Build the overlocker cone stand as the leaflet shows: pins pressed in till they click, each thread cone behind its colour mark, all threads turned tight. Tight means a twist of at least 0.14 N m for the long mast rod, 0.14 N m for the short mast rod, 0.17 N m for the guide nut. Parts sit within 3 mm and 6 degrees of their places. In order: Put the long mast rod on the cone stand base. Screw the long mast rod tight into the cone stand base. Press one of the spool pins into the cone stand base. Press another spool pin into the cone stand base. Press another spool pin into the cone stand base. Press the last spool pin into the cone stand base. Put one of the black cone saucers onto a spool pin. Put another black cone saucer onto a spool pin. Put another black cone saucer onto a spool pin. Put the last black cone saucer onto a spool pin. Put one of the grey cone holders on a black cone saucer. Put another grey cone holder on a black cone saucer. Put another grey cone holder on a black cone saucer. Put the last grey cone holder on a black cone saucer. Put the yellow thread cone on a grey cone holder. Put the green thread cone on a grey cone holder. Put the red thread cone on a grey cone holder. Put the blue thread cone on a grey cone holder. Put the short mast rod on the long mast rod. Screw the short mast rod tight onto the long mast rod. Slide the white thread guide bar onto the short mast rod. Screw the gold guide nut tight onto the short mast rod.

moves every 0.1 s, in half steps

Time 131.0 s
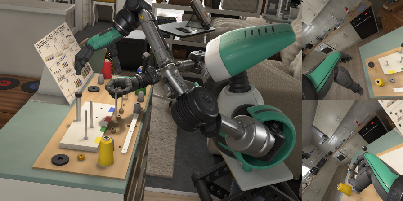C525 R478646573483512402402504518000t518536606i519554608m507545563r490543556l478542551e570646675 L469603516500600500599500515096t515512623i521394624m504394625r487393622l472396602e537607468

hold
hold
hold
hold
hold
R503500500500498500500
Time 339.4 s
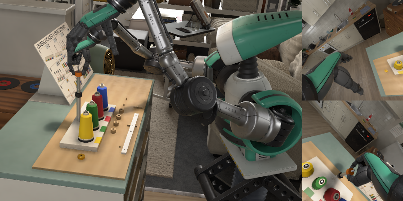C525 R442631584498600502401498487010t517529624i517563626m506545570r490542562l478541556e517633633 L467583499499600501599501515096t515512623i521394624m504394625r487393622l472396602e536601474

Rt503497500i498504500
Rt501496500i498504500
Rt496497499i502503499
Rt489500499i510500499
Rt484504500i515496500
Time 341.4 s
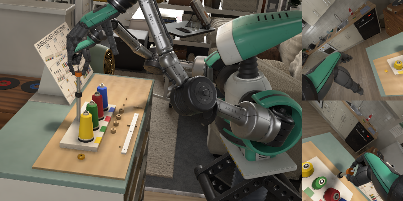C525 R442631584498600502401498487010t518528624i516563626m506545570r490542562l478541556e517633633 L467583499499600501599501515096t515512623i521394624m504394625r487393622l472396602e536601474

Rt502496500i498504500
Rt499497500i500503500
Rt492498499i507502499
Rt485503500i513498500
R500500500t483507500i515494500
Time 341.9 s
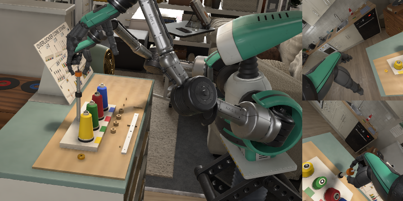C525 R443631584498600502401498487015t511525624i522567625m506545570r490542562l478541556e517633633 L468583499499600501599501515096t515512623i521394624m504394625r487393622l472396602e536601474

Rt489509500i510492500
Rt500511499i501489498
Rt510515498i493485496
Rt513516497i490483494
Rt515510498i492487495
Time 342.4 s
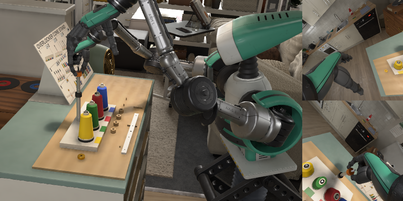C525 R443631584498600502401498487001t503535624i529557625m506545570r490542562l478541556e517634633 L468583499499600501599501515096t515512623i521394624m504394625r487393622l472396602e536601474

Rt515511498
R502500501t514511497i493487494
Rt514513495i493486493
Rt514515495i492485493
Rt514516494
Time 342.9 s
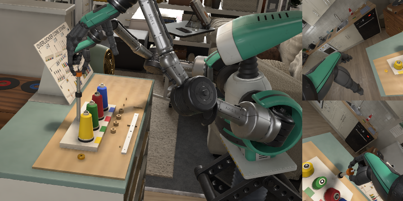C525 R443631584498600502401498487007t509531624i524561626m506545570r490542562l478541556e517634633 L467583499499600501599501515096t515512623i521394624m504394625r487393622l472396602e536601474

Rt513518493i495483493
hold
Ri499481493
Rt503499500i497501500
Rt502496500i498504500
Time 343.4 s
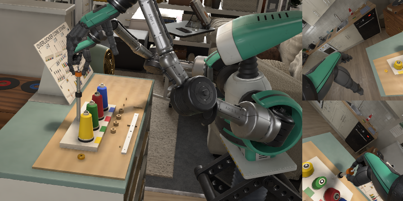C525 R443631584498600502401498487010t518529624i515564626m506545570r490542562l478541556e518634633 L467583499499600501599501515096t515512623i521394624m504394625r487393622l472396602e536601474

Rt500496500
Rt495497499i504502499
Rt488500500i511499500
Rt483505500i515495500
Rt486507500i513493500
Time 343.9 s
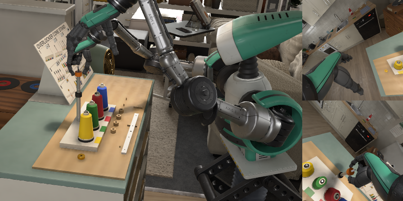C525 R443631584498600502401498487014t507526624i526565626m506545570r490542562l478541556e518634633 L467583499499600501599501515096t515512623i521394624m504394625r487393622l472396602e536601474

Rt496510500i505491499
Rt507514499i496487497
Rt513517497i491483494
Rt515511498i492486495
Ri492487495
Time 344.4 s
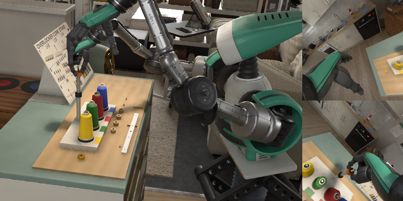C525 R443631584498600502401498487001t504535624i530557625m506545570r490542562l478541556e518634633 L468583499499600501599501515096t515512623i521394624m504394625r487393622l472396602e536601474

Rt514511497i491487494
Rt514512496
Rt514514495i492485493
Rt514516494i493484493
Rt513518493i494483493
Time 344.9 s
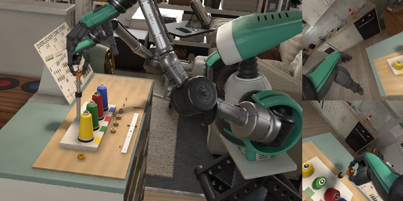C525 R443631584498600502401498487008t511530625i523561626m506545570r490542562l478541556e517634633 L467583499499600501599501515096t515512623i521394624m504394625r487393622l472396602e536601474

Ri495482493
Rt509520493
Rt504500499i497500499
Rt501497500i500503500
Rt500496500i499504500
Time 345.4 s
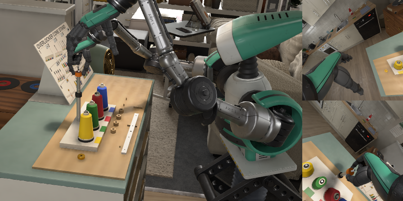C525 R443631584498600502401498487012t519528624i515565626m506545570r490542562l478541556e518634633 L467583499499600501599501515096t515512623i521394624m504394625r487393622l472396602e536601474

Rt497497500i502503500
Rt490499500i508501500
Rt484503500i514497500
Rt484507500i515493500
Rt491509499i508491499
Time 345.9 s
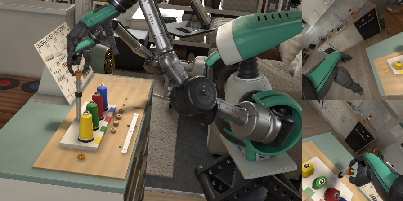C525 R443631584498600502401498487012t504528624i529564626m506545570r490542562l478541556e518634633 L467583499499600501599501515096t515512623i521394624m504394625r487393622l472396602e536601474

Rt503512499i499488498
Rt511516497i492484495
Rt513516497i491483494
Rt514510498i492487495
Rt515510498
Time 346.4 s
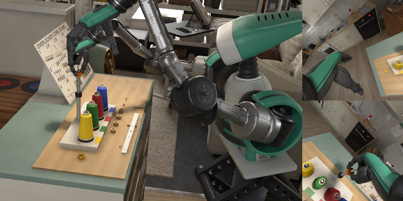C525 R443631584498600502401498487001t504535624i530557625m506545570r490542562l478541556e518634633 L468583499499600501599501515096t515512623i521394624m504394625r487393622l472396602e536601474

Rt515511497i491487494
Rt515513495i492486493
Rt514515494i492485492
Rt513517493
Rt512519493i495482493
